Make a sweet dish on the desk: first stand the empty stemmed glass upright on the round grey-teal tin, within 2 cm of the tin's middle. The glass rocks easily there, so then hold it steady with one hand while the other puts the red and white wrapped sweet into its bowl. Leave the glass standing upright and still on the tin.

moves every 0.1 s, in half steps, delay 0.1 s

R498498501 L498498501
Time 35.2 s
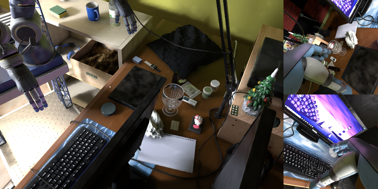C550 R416654373500600500565500424080t513490603i518589604m503590605r489590602e337558414 L480656474500600500436500576081t513510603i518411604m503411605r489410602e407562468

Lm500501500
Li498500500m500516499r500509501
Li496500500m500537488r500536496
Li496500500m501547468r502554473
Li497500500m502536463r502545457
Lm501516473r502521462
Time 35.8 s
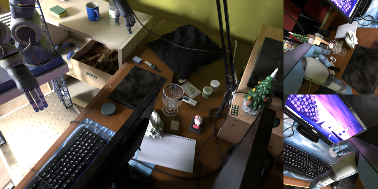C550 R416654373500600500565500424080t513490603i518589604m503590605r489590602e337558414 L480656474500600500436500576065t513510603i514411604m504455585r490457589e407562468

Lm501504488r501504480
Lm500502494
Lm500501496r500500496
Rt500499500i500502500 Lm500500497r500499496
Rt500493497i500508496m500505498r500502499
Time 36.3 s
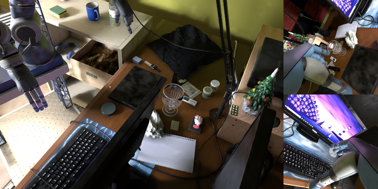C550 R416654373500600500565500424080t513490603i518589604m503590605r489590602e337558414 L480656474500600500436500576061t513511603i513411604m505464564r492467558e407562468

Rt499486493i500515491m500512493r500508496
Rt500483489i500518487m500516489r500515490
Rt499486489i500515489m500515488r500516489
Rt500492492i500511490m500511491
Rt500496495i500505495r500508494
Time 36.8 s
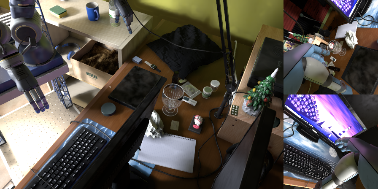C550 R416654373500600500565500424080t512471592i518607593m503607594r489605592e337558414 L480656474500600500436500576061t513511603i513411604m505463563r492466555e407562468

Rt501498498
Rm500501500
R498502501r500501499 L498502501
R498514501e500514500 L498514501e500514500
R497528502e498530501 L498528501e498530501
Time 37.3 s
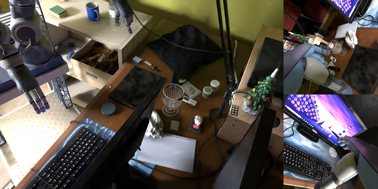C550 R416655373500600500564500424080t513469589i518610589m503611591r489611588e337558414 L480657474500600500436500576061t513511603i513411604m505463563r492466555e407562468

R497540502e500540500 L497538502e500540500
R498548501e505542497 L497546502e504542500
R498548501e505542497 L498548501e505544501
R498540501e502542499 L498542501e501542502
R498536501e498540501 L498538501e500540500
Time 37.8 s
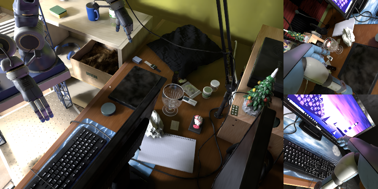C550 R416667373500600500565500424080t513469589i518610589m503611591r489611588e338568413 L480669474500600500436500576061t513511603i513411604m505463563r492466555e408572469

R499540503e502540499 L498540501e500540500
R498540501e502540499 L498540501e500540500
R498538501e500540500 L498538501e499540498
R498536501e498540501 L498536501e497540499
R498538501e498540501 L498536501e497540499
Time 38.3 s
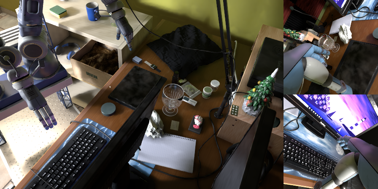C550 R416678373500600500565500424080t513469589i518610589m503611591r489611588e338579413 L480680474500600500436500576061t513511603i513411604m505463563r492466555e408583469

R498538501e498540501 L497538502e499540498
R498532501e495540503 L498534501e496540498
R498520501e491534505 L498522501e492534498
R498508501
hold
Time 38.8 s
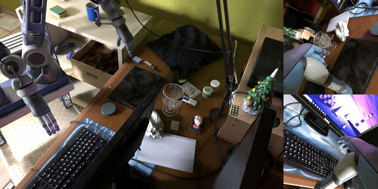C550 R416686373500600500564500424080t513469589i518610589m503611591r489611588e337590414 L480689474500600500436500576061t513511603i513411604m505463563r492466555e407594468

hold
hold
hold
R513500506501502497500t500503503i500493506m500492506r500492506 L497500502500498500500t500495501i500504501
R530502512503504493500t500511509i500488510m500487510r500488509 L495500503503496501500
R552504520506506490500i500488509m500487509r500488509 L492500502505494501500t500494501i500506501
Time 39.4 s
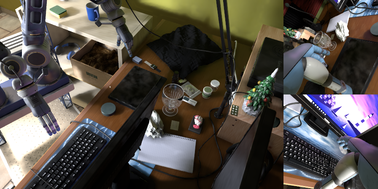C550 R417686373501600500564500423080t513469590i518609591m503610592r489610589e338590414 L480689474500600500435500576060t513510604i513412604m505463563r492466555e407594468

R572504527508508486500t500509506i500486509m500487508r500488508 L490500503505492501500t500493502i500507502
R586506531509508483500t500505503i500485508m500487506r500488506 L489500504508488502500t500479502i500521502m500500498r500500498
R591506532508508482500t500504502i500486506m500488504r500487504 L487502505509486504500t500492501i500508501m500500499r500500499
R592506534508510482500t500505503i500486503m500488502r500488502 L485502506510484506500t501479499i501520499m500500498r500500498
R595506534509510480500t500506503i500490500m500487500r500488501 L484502507512482505500t502468494i503531493m500500497r500500498
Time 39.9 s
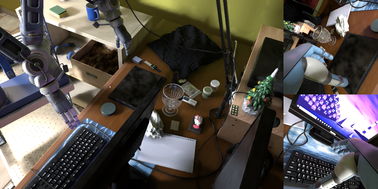C550 R438688380514599507558497419080t513482599i518588605m503589605r489590601e352593409 L478689475497600507428493570033t513492607i513430607m505463561r492466554e403593466

R595506534509510480500t500508504i500491500m500489500r500494500 L484502507512482505500t500502499i500498499m500500501r500500501
R592506534509510480500t500513503i500497500m500495500r500495500 L484502507512484505500t499521499i498477499r500500502
R592506534509510480500t500512502i500497500m500497500r500495500 L485502506512484505500
R592506534509510480500 L484502505512484505500i499485499
R595506534509510480500t500506500 L484502505512482505500
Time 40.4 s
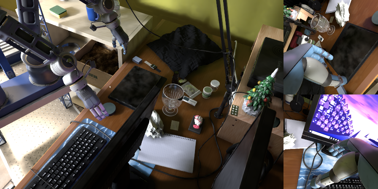C550 R465690389531594513550496413067t513496604i518576606m503576605r489577602e370600407 L474690478491598517419483556039t513495605i513425606m505463562r492466555e397591464

R595506534508510482500t500505500 L485502506512482505500
R592506534509510483500i500498500m500499500 L484502507512484505500
R592506534509510480500t500512500i500493500m500496500 L484502507512484505500
R592506534509510480500t500502500i500501500m500500501 L484502507512482505500
R593508535509510480500i500502500m500501500 L484502507512482505500
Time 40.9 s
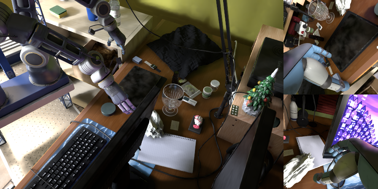C550 R492692399548586517540496409055t513505605i517572605m503573605r489575602e388611409 L470691479483595526412474540047t513501604i513420605m505463562r492466555e393591462

R593508535509510480500i500504500 L485502506510484506500
R592506534509510480500 L487502505509486504500
R591506532508508482500 L489502504509488504500
R588506531509508483500 L489502504508488502500
R576506529507508484500 L491500505505490501500
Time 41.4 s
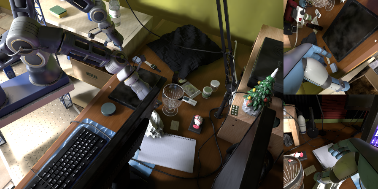C550 R518695408563575519531498405056t513505604i518574605m503574605r489575602e405629414 L466692481475591532409467524047t513501604i513420605m505463562r492466555e392590462

R559502521506508487500 L493500504505494501500
R541500515504504491500 L494500501503496501500
R526500508503502493500 L494498501501496502500
R511498507 L497498502
hold
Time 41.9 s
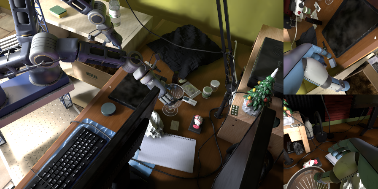C550 R533696413571567519526500403056t513505604i518574605m503574605r489575602e414645418 L464692482472590534408465517047t513501604i513420605m505463562r492466555e391590461

hold
hold
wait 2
R496496500 L496496500
hold
hold
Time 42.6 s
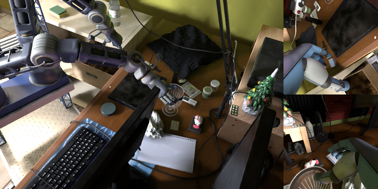C550 R534696413572567519526500403056t513505604i518574605m503574605r489575602e414646418 L464692482472590534408465516047t513501604i513420605m505463562r492466555e391590461

hold
R503508501t500506500i500495500m500495500r500495500
R507522500
R510536501i500495500m500495500r500495500
R514540503499500498500t500505500i500495500m500495500r500495500
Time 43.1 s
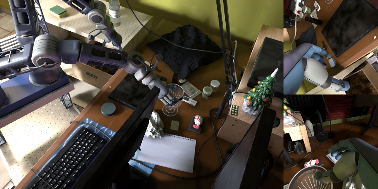C550 R535698413572567519526500403049t513509604i517571605m503571605r489571602e415648418 L464692482472590534408465516047t513501604i513420605m505463562r492466555e391590461

R515542505i500495500m500495500r500495500
R514540503t500504500i500495500m500495500r500495500
R510530501t500504500i500495500m500495500r500495500
R507518503t500504500i500495500m500495500r500495500
R502508503t500504500i500495500m500495500r500495500
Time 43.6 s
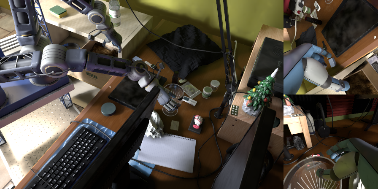C550 R539709414572567519526500403036t513514604i517564605m503564605r490564602e419660420 L464692482472590534408465516047t513501604i513420605m505463562r492466555e391590461

R498502501t500504500i500495500m500495500r500495500
Rt500504500i500495500m500495500r500495500
Rt500504500i500495500m500495500r500495500
Rt500504500i500495500m500495500r500495500
Rt499504500i500494500m500495500r500495500
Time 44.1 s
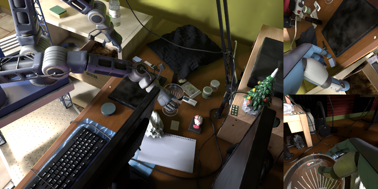C550 R539711414572567519526500403023t513520605i517556605m503556605r490556602e419662420 L464692482472590534408465516047t513501604i513420605m505463562r492466555e391590461

Rt499505500i500494500m500495500r500495500
Rt500505500i500494500m500495500r500495500
Rt500505500i500494500m500495500r500495500
Rt500505500i500494500m500495500r500495500
Rt500505500i500494500m500495500r500495500
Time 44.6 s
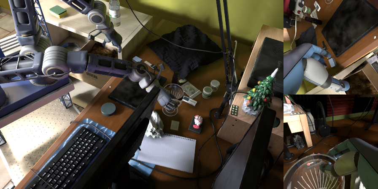C550 R539711414572567519526500403009t513526605i517547606m503549605r490549602e419661420 L464692482472590534408465516047t513501604i513420605m505463562r492466555e391590461

Rt500505500i500498499m500495500r500495500
Rt500505500m500496500r500496500
Rt500505498i500495498m500499499r500494500
Rt502522490i499486494m500495496
Rt505535479i498479489m501491494r501493497
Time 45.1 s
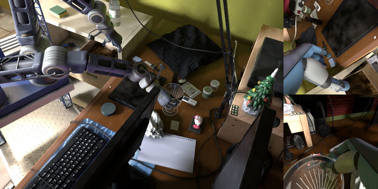C550 R539711414572567519526500403000t513530605i517542605m503543606r489542603e419661420 L464692482472590534408465516047t513501604i513420605m505463562r492466555e391590461

Rt507541472i498477486m501489493r502493496
Rt507540473m501491495
Rt506540473i497476485m500490495
R498484501r501494497
R498466501m503491495r501495497
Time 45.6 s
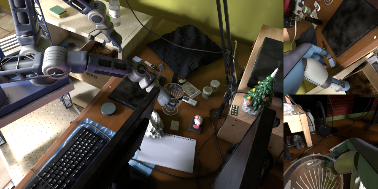C550 R539711414572567519526500403000t513532604i517541605m502541604r490540602e419662420 L464692482472590534408465516047t513501604i513420605m505463562r492466555e391590461

R494442506500492500500
R488426514501484502500
R484430521501474502500
R480444526499468503500e478436467
R474456527499464503500e475440461 L509502495499500498500
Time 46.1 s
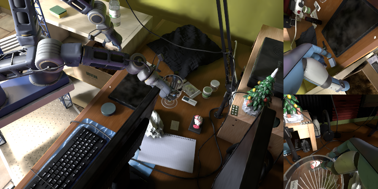C550 R538697417569567527537500407000t513532604i518541605m502541604r490541602e416650418 L464692482472590534408465516047t513501604i513420605m505463562r492466555e391590461

R470460527498462501500e473442462 L521506485498500497500
R455468522498462501500e466436462 L541512471497500495500
R439476515499464503500e458432460 L558520461494500494500
R422486507499466503500e449428465 L570524454491498493500
R410496502498466501500 L574524449490498492500
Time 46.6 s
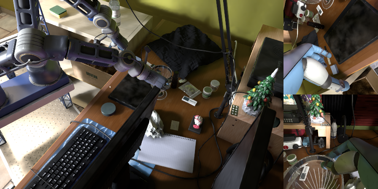C550 R527689424555569547566499425000t513532604i518541605m502541604r490541602e407632408 L473695476474591532407468517047t513501604i513420605m505463562r492466555e400592461

R415506497500472504500e453436535 L562520456493500492500
R431508494500482504500e467456550 L548514467494500494500
R444506491501488502500i497476486m503490494 L538510473495500496500
R448504491500488500500 L536510474497500495500
R439508492500484500500 L544514469496500493500
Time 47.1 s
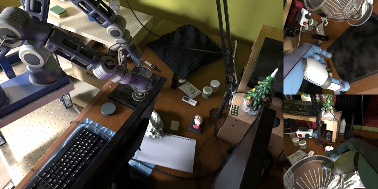C550 R508689424542570557581499441000t513532604i518541605m502541604r490541602e396617415 L489701465479594526405474518047t513501604i513420605m505463562r492466555e414596458

R419512490499480503500 L562518459493500492500
R402514488499478503500 L573522447490500492500
R399516486499476503500e462470488 L577522442490500492500
R409520489499478503500 L577522442490500492500
R425522491499484503500 L579522441492500491500
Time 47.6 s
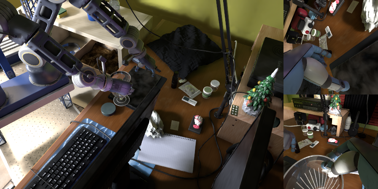C550 R486693420531571563590499457000t513532604i517541605m502541604r490541602e386609413 L507706452485597520404481519047t513501604i513420605m505463562r492466555e428603454

R445522493499488503500 L578520440491500489500
R462516495 L576518441491502489500
R478510499500496500500 L576518441490502492500
L575518439490502492500
R497500499501500502500 L575520439491502489500
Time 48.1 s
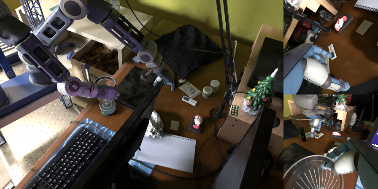C550 R472698419524572565594499466000t513532604i517541605m502541604r490541602e383607411 L529712435492599512403490521047t513501604i513420605m505463562r492466555e444615448

L578520440491502489500
L576520441489500490500
L574520444489500490500
L569518447491502489500
L558514456494502490500
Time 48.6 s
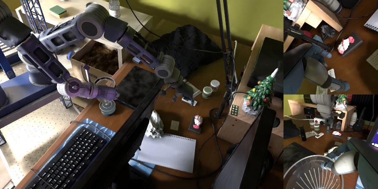C550 R472699419524572566594500466000t513532604i517541605m502541604r490541602e384607411 L551719418501600503403500523047t513501604i513420605m505463562r492466555e457632442

L543510467496502493500
L529506478495500496500
L516502488
L504500495498500497500
hold
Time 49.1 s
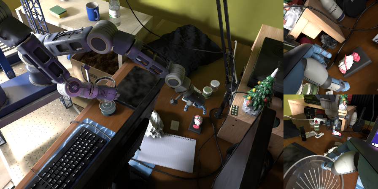C550 R472699419524572566594500466000t513532604i517541605m502541604r490541602e383607411 L562722410506600498403506523047t513501604i513420605m505463562r492466555e463645439

hold
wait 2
Ri497477486m502489493 L498496501
R497498502
hold
Ri497477487m500490495
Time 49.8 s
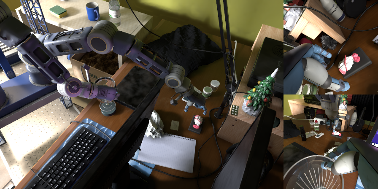C550 R472699419524572566594500466000t513532604i518541605m504541604r490541602e384607411 L563722410507600498403507524047t513501604i513420605m505463562r492466555e463645439

hold
Rm499491495r501494496
R498504497501500502500m498493496
R499516494504500502500
R500524493505500501500 L498498501
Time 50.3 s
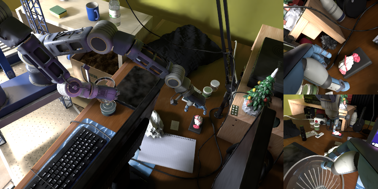C550 R472699419524572566594500466000t513532604i518541605m507541605r490541602e384608411 L563722410507600498403507524047t513501604i513420605m505463562r492466555e463645439

R500524493506500499500m499491495
R499520494504500500500
R498516497503500501500
R497510499
hold
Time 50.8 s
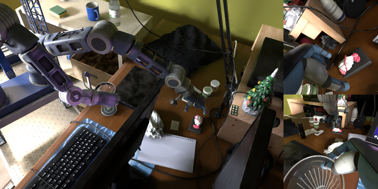C550 R473706417524569569594501466000t513532604i518541605m507542604r490542602e389612409 L563722410507600498403507524047t513501604i513420605m505463562r492466555e463645439

hold
Rt505534480i498482491m497492496r500496498 L505508497t500495500i500505500
R498500501t501514495i499493497m499497499r500498499 L513522495500498500500
Rt500499500i500501500m501501500r500501500 L518532494t500495500i500505500
R498498501t500497500i500503501m504503500r500503500 L518534494500496500500t500496500i500505500
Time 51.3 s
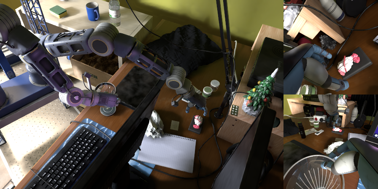C550 R473706417524569569594501466000t513531604i517541605m504542605r490541602e389612408 L564725409507600498403507523042t513498604i513424605m505463562r492466555e464648438

R497488502504500500500t500496500i500504501m502505500r500505500 L510534497t500496500
R496474500508500498500t500486500i501518500m502517501r500516501 L502530496t500496500i500505500
R494462501511500498500t500475500i501528500m501526501r500525501 L500524500t500498500i500501500
R494456501512500497500t500468500i501532500m499533501r500532501 L498518501t500497500i500504500
R496464500511500498500t500467496i501537495m498536497r500535497 L490510503t500499500i500499500
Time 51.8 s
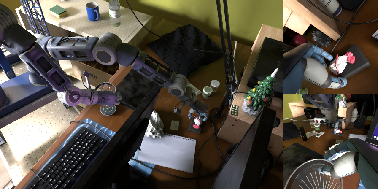C550 R472702417524565572594503466027t513518605i518557607m508558606r490556603e387610407 L567734408507600498403507521034t512493604i513430605m505463562r492466555e467657437

R496476500508500498500t500470491i500531490m499532492r500535492e492494502 L484502505t500501500
R497486502t500478489i499522490m497520492r500524492 L487498505t500501500
Rt499487493i499514492m497514493
Rt499495496m497507496r500507496
hold
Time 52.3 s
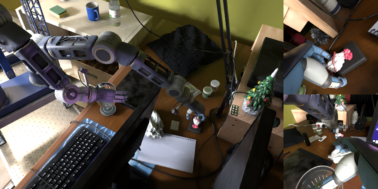C550 R472696417525560576594503466080t513476596i518600597m505600599r490601596e384608407 L565735409507600498403507521034t512492604i513429605m505463562r492466555e466655437

R496498500 Lt500495500i500505500
R486500504
R475502508 Lt500495500i500505500
R460506515 Lt500496500i500505500
R454510516 Lt500496500i500505500
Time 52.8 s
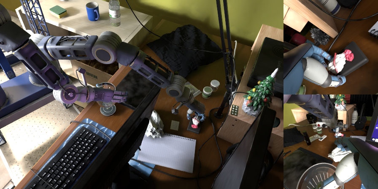C550 R469697418525560576594503466080t512475595i518604595m503604596r490605593e383608407 L565735409507600498403507521028t512488605i513433605m505463562r492466555e466655437

R462518511 Lt500501500i500505500
R476526507 Li500505500
R489526504 Li500505500
R497520502 Li500505500
R498510501 Li500506500
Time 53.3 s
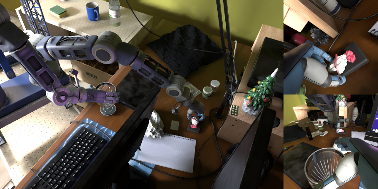C550 R461702421525560576594503466080t512475595i518604595m503604596r490605593e383607408 L565735409507600498403507521025t512489605i513439605m505463562r492466555e466655437

Li500506500
Li500506500
Li500507500
Lt500497500i500504499
Lt501492499i501507498m500500499
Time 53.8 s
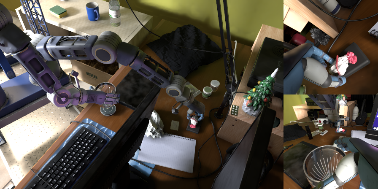C550 R461704421525560576594503466080t512475595i518604595m503604596r490605593e384608408 L565735409507600498403507521024t512490605i512444606m505463562r492466555e466655437

Lt501487499i502510497m500500497r500500497
Lt501485498i502511496
Lm500500497
Rt500502502i499494504m500495504r500494504 L498496501t501485498i502512496m500500497r500500498
Rt500510507i499487508m500488508r500487508 L498484501t501486498r500500498
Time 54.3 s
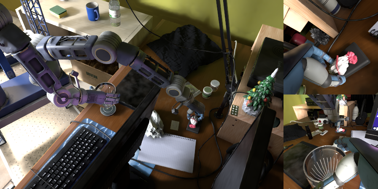C550 R461704421525560576594503466080t512475595i518604595m503604596r490605593e384608408 L565735409507600498403507521022t512488604i513446605m505463559r492466552e466655437

Rt500511507i500487508m500488508r500487508 L498468501t501488499i501510498m500500497r500500498
Rt500509505i500487506m500487505r500487505 L488452500501502502500t501490499i501509498r500500498
Rt501507503i500494503m500494502r500495502 L473444502505506504500m500500498r500500498
Ri500499500m500495501r500496501 L448446503509512511500m500500498r500499498
Rt500507502i500499500m500501500r500496500 L423450504512518516500
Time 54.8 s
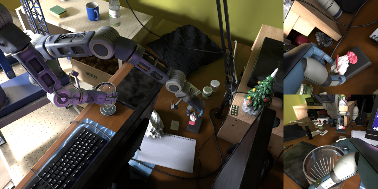C550 R461704421525560576594503466080t512484601i518591603m503589605r490589602e384608408 L562727409505600500403505523022t513488605i513445606m505463555r492466550e464648438

Rt500510503i499494502m500499500 L407452504514520520500
Rt500515505i499491503m500498501r500498500 L403452504515522521500t501488499i501511497m500499499r500499499
Rt501516505i499491503r500498501 L404454503517522520500t501487498i501513496m500499499
Ri499492503r500497501 L404454503517522520500r500499499
Rr500498501 L403452504516522523500
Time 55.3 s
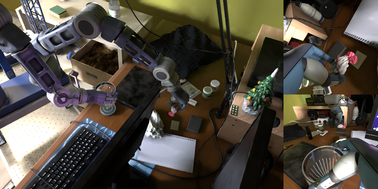C550 R461703421525560576594503467080t512484601i519591604m503588606r490586602e384608408 L538714411489599513410485540022t513488605i512445605m505462553r492464548e452627441

Rt500516505m500498500 L403452504516522523500
L403454504515524521500e456450517
L403456504514528520500e454452520
L404456506510530517500
Rt498515504r501498500 L403458504506532515500
